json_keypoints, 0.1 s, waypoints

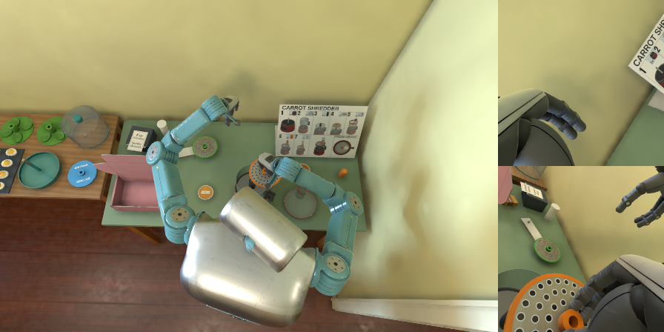R 377 51 328, 0 0 -100, 64 77 0, 20, tips 14 26 125, 21 62 126, 4 60 125. L 536 250 402, 0 1 -100, -100 1 0, 66, tips 15 -6 124, 21 -87 125, 4 -87 125. Base. Camera -98 -29 1468, 38 12 -92, 31 -95 0
{"right": {"points": [377.0, 52.0, 447.8, 364.2, 36.2, 327.9, 389.6, 66.8, 327.8], "thumb": [13.8, 26.4, 124.9], "index": [20.8, 62.3, 125.9], "middle": [3.8, 60.0, 125.1]}, "left": {"points": [536.0, 248.9, 522.2, 493.2, 250.3, 402.1, 578.9, 249.6, 402.2], "thumb": [15.1, -6.5, 124.3], "index": [21.1, -87.1, 125.3], "middle": [4.1, -87.3, 125.1]}, "base": [0.0, 0.0, 0.000]}

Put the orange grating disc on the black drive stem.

{"right": {"points": [361.4, 98.6, 402.2, 353.2, 88.8, 282.2, 370.0, 108.0, 282.2], "thumb": [16.0, 44.2, 119.8], "index": [20.1, 49.8, 121.8], "middle": [4.4, 55.4, 123.2]}, "left": {"points": [536.1, 250.5, 523.1, 493.2, 250.5, 403.1, 579.0, 250.6, 403.1], "thumb": [15.2, -6.2, 124.3], "index": [21.0, -87.3, 125.3], "middle": [4.2, -87.3, 125.1]}, "base": [0.2, -0.1, 0.001]}
